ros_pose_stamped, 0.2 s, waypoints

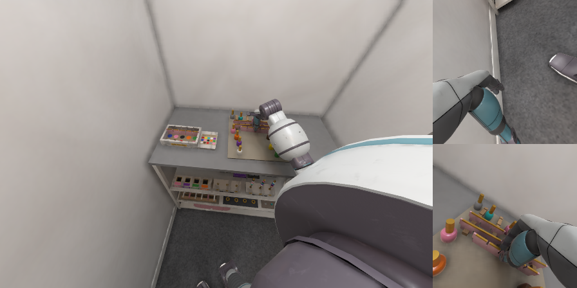R 572 -631 904, 0 -1 -100, 77 -64 0, 1, tips 22 48 154, 30 69 155, 5 69 154. L 78 366 272, -48 25 -84, -85 9 51, 119, tips 22 14 152, 30 -130 154, 6 -130 154. Base. Head -32 49. Camera 103 -41 1540, 56 -35 -75, -52 -85 0
right_pose: {position: {x: 0.5717, y: -0.6309, z: 0.9037}, orientation: {x: 0.905, y: 0.425, z: -0.001, w: 0.003}}
right_gripper: {position: 0.0007}
right_thumb: {thumb_x: 0.0216, thumb_y: 0.0476, thumb_z: 0.1537}
right_index: {index_x: 0.0298, index_y: 0.0687, index_z: 0.1547}
right_middle: {middle_x: 0.0055, middle_y: 0.0689, middle_z: 0.1544}
left_pose: {position: {x: 0.0776, y: 0.3657, z: 0.2719}, orientation: {x: 0.622, y: -0.732, z: -0.259, w: 0.106}}
left_gripper: {position: 0.1190}
left_thumb: {thumb_x: 0.0215, thumb_y: 0.0136, thumb_z: 0.1519}
left_index: {index_x: 0.0299, index_y: -0.1297, index_z: 0.1536}
left_middle: {middle_x: 0.0058, middle_y: -0.1302, middle_z: 0.1545}
base: {forward: 0.0000, left: 0.0000, turn_left: 0.000}
head: {pan: -0.550, tilt: 0.848}

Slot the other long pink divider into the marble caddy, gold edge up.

right_pose: {position: {x: 0.5717, y: -0.6310, z: 0.9068}, orientation: {x: 0.905, y: 0.426, z: 0.000, w: 0.003}}
right_gripper: {position: 0.0000}
right_thumb: {thumb_x: 0.0226, thumb_y: 0.0557, thumb_z: 0.1514}
right_index: {index_x: 0.0295, index_y: 0.0633, index_z: 0.1531}
right_middle: {middle_x: 0.0055, middle_y: 0.0668, middle_z: 0.1538}
left_pose: {position: {x: 0.0779, y: 0.3656, z: 0.2720}, orientation: {x: 0.622, y: -0.732, z: -0.259, w: 0.106}}
left_index: {index_x: 0.0299, index_y: -0.1296, index_z: 0.1536}
left_middle: {middle_x: 0.0058, middle_y: -0.1301, middle_z: 0.1545}
base: {forward: -0.0001, left: -0.0001, turn_left: 0.000}
head: {pan: -0.549, tilt: 0.848}
